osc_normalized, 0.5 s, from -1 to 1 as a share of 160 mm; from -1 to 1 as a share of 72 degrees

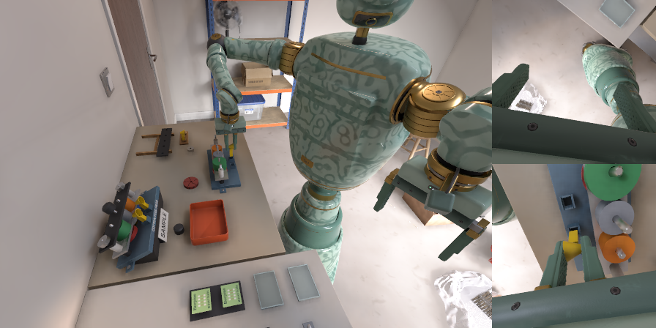R 323 -242 987, 0 0 -100, 93 -36 0, 19. L 301 379 1176, 0 0 -100, 0 -100 0, 110. Base. Camera 695 433 1528, -43 -65 -63, -84 54 2

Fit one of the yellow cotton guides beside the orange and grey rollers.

[-0.001, -0.005, -0.048, -0.007, 0.003, 0.000, 0.83, 0.000, 0.000, 0.000, 0.000, 0.000, 0.000, -1.00, 0.000, 0.000, 0.000]
